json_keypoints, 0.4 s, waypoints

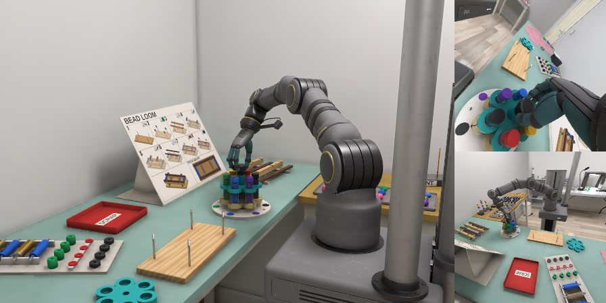R 442 -308 140, 0 0 -100, 33 94 0, 28, tips 14 19 104, 18 59 105, 3 60 105. Base. Camera -102 894 501, 43 -87 -23, -90 -44 -1
{"arm": {"points": [441.4, -307.3, 259.8, 433.8, -330.6, 139.8, 449.8, -285.0, 139.7], "thumb": [14.3, 18.7, 104.5], "index": [17.8, 59.4, 105.2], "middle": [3.1, 59.8, 105.2]}, "base": [0.0, 0.0, 0.000]}

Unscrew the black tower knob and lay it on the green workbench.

{"arm": {"points": [441.9, -309.1, 260.5, 436.8, -325.4, 140.6, 446.3, -293.5, 140.5], "thumb": [13.3, 42.4, 96.5], "index": [16.8, 45.3, 101.2], "middle": [4.2, 51.8, 102.1]}, "base": [0.2, 0.0, 0.000]}
